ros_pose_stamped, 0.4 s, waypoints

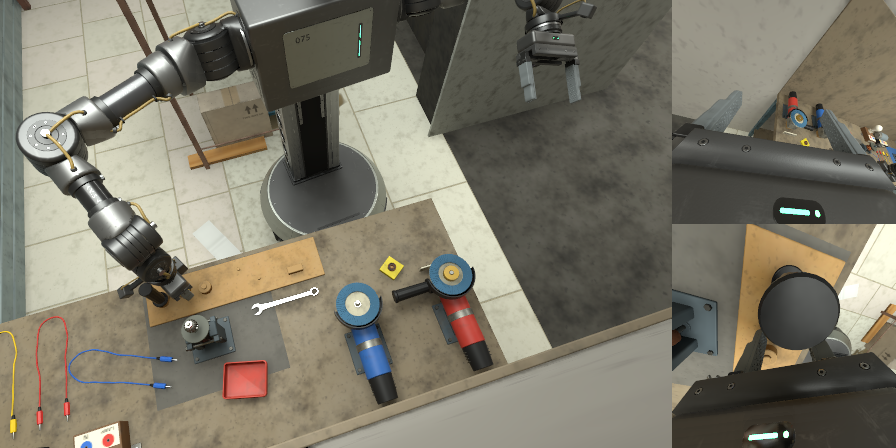R 444 -534 835, -1 0 -100, -91 -42 1, 52. L 492 338 1189, 89 -25 -37, -14 -94 31, 110. Base. Camera 877 -285 1873, -39 15 -91, 38 92 -1
right_pose: {position: {x: 0.4445, y: -0.5343, z: 0.8347}, orientation: {x: 0.843, y: -0.537, z: -0.002, w: 0.002}}
right_gripper: {position: 0.0515}
left_pose: {position: {x: 0.4923, y: 0.3384, z: 1.1891}, orientation: {x: 0.828, y: 0.025, z: 0.534, w: 0.169}}
left_gripper: {position: 0.1100}
base: {forward: 0.0000, left: 0.0000, turn_left: 0.000}

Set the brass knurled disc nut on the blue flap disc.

right_pose: {position: {x: 0.4441, y: -0.5349, z: 0.8244}, orientation: {x: 0.843, y: -0.537, z: 0.000, w: 0.001}}
left_pose: {position: {x: 0.4921, y: 0.3391, z: 1.1890}, orientation: {x: 0.828, y: 0.026, z: 0.535, w: 0.169}}
base: {forward: -0.0001, left: 0.0000, turn_left: 0.001}
